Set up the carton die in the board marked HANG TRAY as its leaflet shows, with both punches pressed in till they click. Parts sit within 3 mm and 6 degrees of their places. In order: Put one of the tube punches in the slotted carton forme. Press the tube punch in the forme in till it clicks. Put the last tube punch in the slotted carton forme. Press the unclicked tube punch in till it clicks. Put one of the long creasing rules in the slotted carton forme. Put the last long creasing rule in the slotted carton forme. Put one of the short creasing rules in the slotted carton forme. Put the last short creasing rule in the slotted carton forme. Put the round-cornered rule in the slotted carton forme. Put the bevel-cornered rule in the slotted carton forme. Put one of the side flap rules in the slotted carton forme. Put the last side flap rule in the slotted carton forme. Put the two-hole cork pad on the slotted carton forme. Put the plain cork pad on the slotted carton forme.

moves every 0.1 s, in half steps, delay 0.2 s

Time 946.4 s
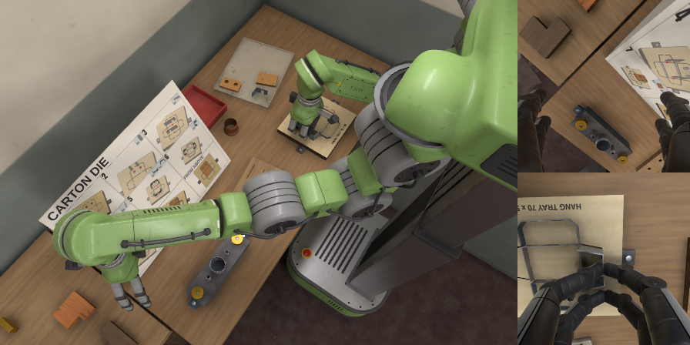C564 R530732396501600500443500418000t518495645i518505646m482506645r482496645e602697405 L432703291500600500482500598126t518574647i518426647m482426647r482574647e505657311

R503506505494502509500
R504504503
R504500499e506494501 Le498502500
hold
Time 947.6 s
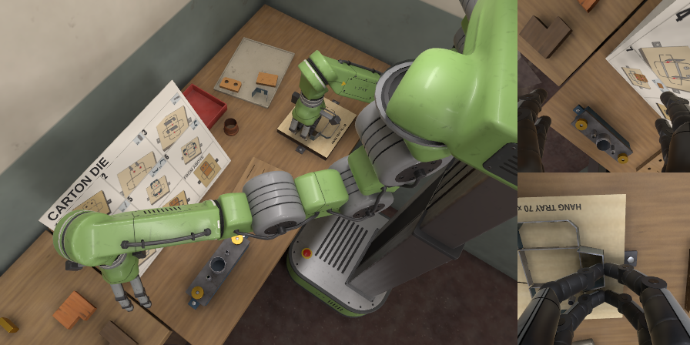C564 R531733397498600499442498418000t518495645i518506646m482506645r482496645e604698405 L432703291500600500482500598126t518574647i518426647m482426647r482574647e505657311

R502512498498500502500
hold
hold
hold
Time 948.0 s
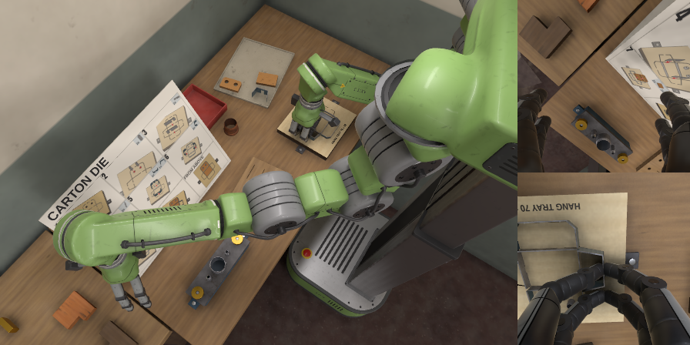C564 R531735397499600499442499419000t518495645i518505646m482506645r482496645e604699405 L432703291500600500482500598126t518574647i518426647m482426647r482574647e505657311

Rt500512494i500481490m500482491r500518490
Rt500501500i500499500m500499500r500501500
Rt500499500i500501500m500501500r500499500
Rt500499500i500501500m500501500r500499500
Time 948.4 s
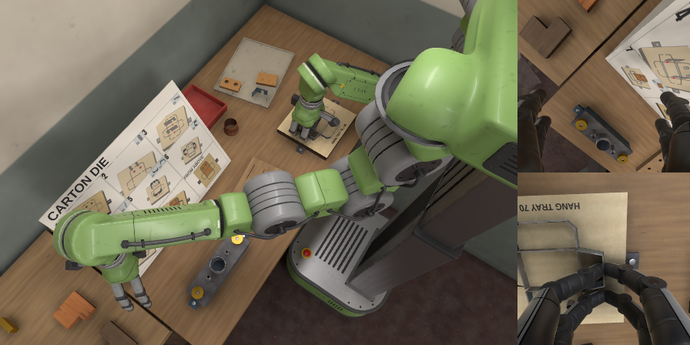C564 R531735397499600499442499418000t518495646i518506646m482506645r482496646e604699405 L432703291500600500482500598126t518574647i518426647m482426647r482574647e505657311

Rt500498499i500501499m500501499r500499499
Rt500498499i500502499m500502499r500498499
Rt500494500i500507500m500505500r500494500
Rm500505501r500493501
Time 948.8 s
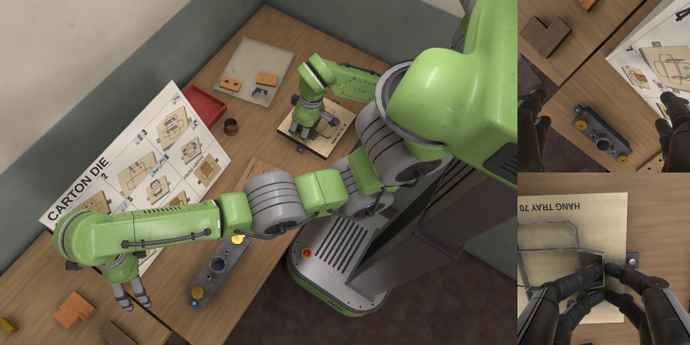C564 R531735397499600499442499418000t518492646i518508646m482508646r482493646e604699405 L432703291500600500482500598126t518574647i518426647m482426647r482574647e505657311

Rt501496501i500504501m500504501
hold
Rm500502500
Rt500499500r500499500
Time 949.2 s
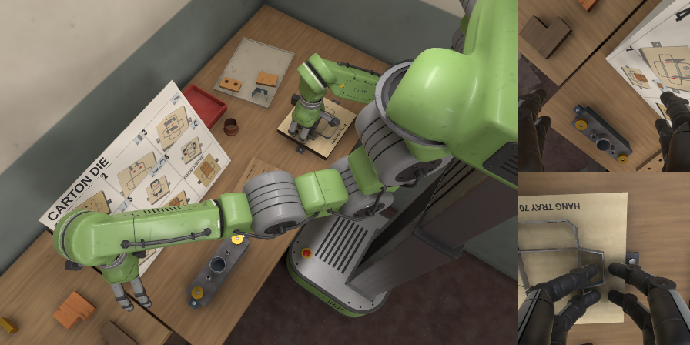C564 R531735397499600499442499418011t518487646i518514646m482512646r482488646e604699405 L432703291500600500482500598126t518574647i518426647m482426647r482574647e505657311

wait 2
Ri500501500
R502494500
R502486500
R499476504
R494468513
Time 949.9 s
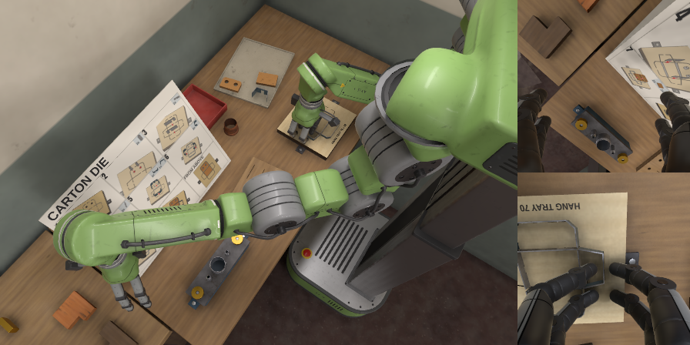C564 R531735397499600499442499418013t518486646i518514647m482515646r482486647e604698405 L432703291500600500482500598126t518574647i518426647m482426647r482574647e505657311

R480470529500498500500
R465480548500494500500
R450488562500490500500
R444496571502488500500
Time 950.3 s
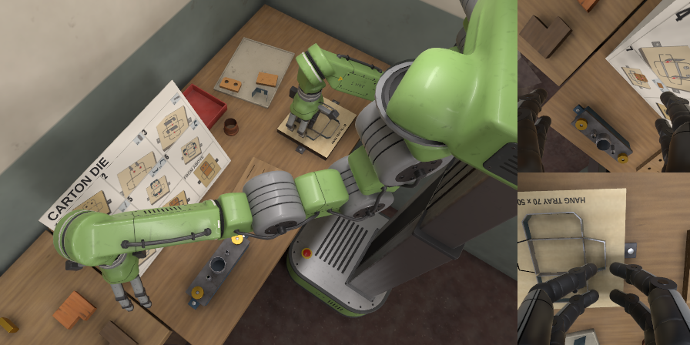C564 R528729400499600499443499418013t518485646i518515647m482515646r482486647e601695405 L433703291500600500482500598126t518574647i518426647m482426647r482574647e505657311

R441498575502486500500
R443498575502486500500
R443498575502486500500
R442498573502486500500
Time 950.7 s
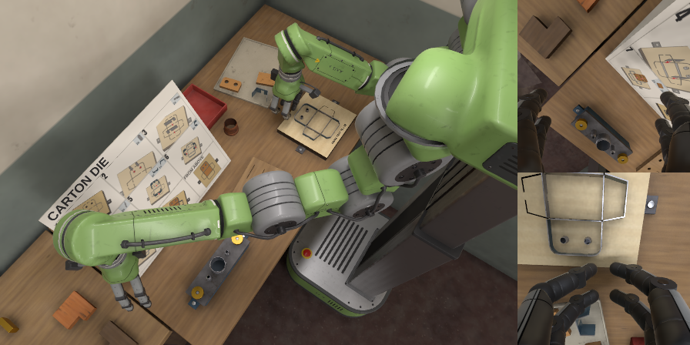C564 R516728415500600499450499413013t518485646i518515647m482515646r482486647e589692408 L432703291500600500482500598126t518574647i518426647m482426647r482574647e505657311

R445500569502488500500
R451502564502490502500
R462508550502492502500
R475516534
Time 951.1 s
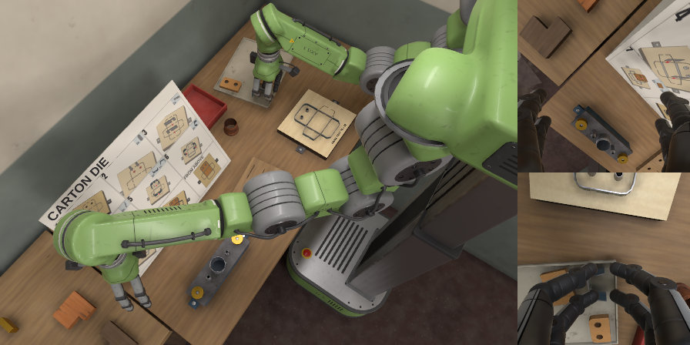C564 R503728431501600500459500409013t518485646i518515647m482515646r482486647e575688414 L432703291500600500482500598126t518574647i518426647m482426647r482574647e505657311

R488516520
hold
hold
R502498498
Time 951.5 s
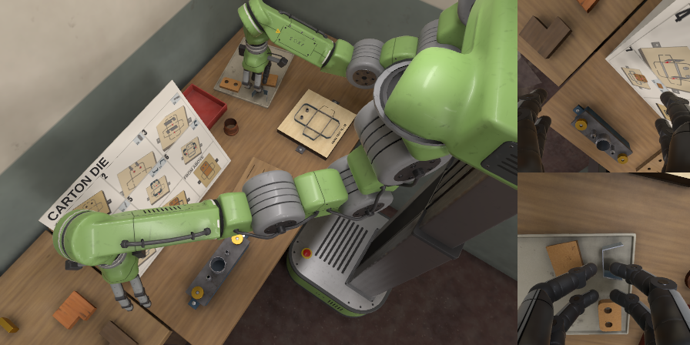C564 R496731439500600500462500407013t518485646i518515647m482515646r482486647e568687418 L432703291500600500482500598126t518574647i518426647m482426647r482574647e505657311

hold
R502508500e494514501
R504522499e500518500
R504526499
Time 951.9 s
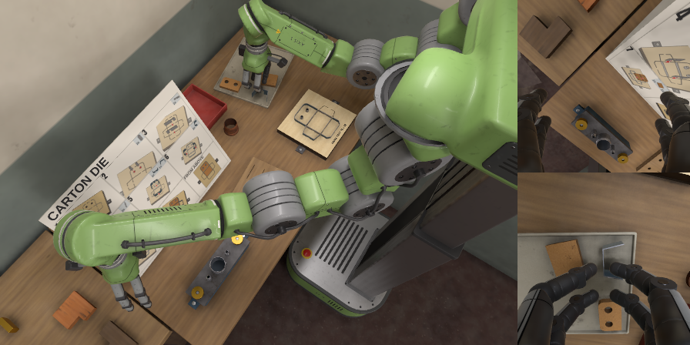C564 R496731439500600500462500407013t518485646i518515647m482515646r482486647e568687417 L433703291500600500482500598126t518574647i518426647m482426647r482574647e505657311

R502518500
R504512501
hold
hold
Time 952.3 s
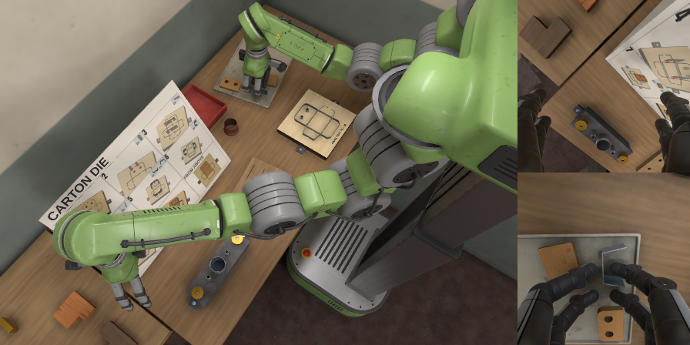C564 R496736439500600500462500407013t518485646i518515647m482515646r482486647e569690417 L432703291500600500482500598126t518574647i518426647m482426647r482574647e505658311

hold
Rt500504500i500495500m500496500r500505500
hold
Rt500504500i500495500m500496500r500505500
Rt500504500i500494500m500496500r500505500
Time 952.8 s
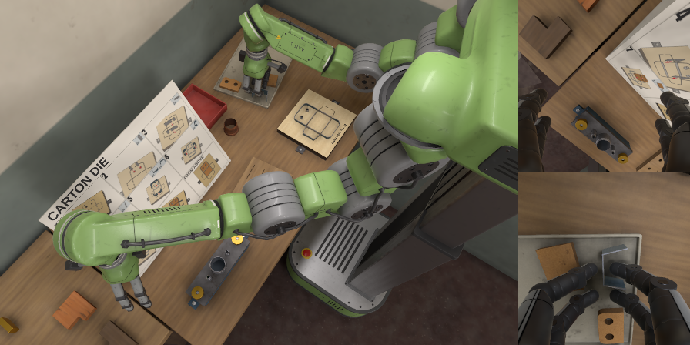C564 R496737439500600500462500407012t518486646i518514647m482514646r482487647e569691417 L432703291500600500482500598126t518574647i518426647m482426647r482574647e505658311

Rt500504500i500495500m500496500r500505500
Rt500504500i500495500m500496500r500505500
R502492500t500504500i500499499m500496500
R502480500t500504498i500492496m500494497r500507497
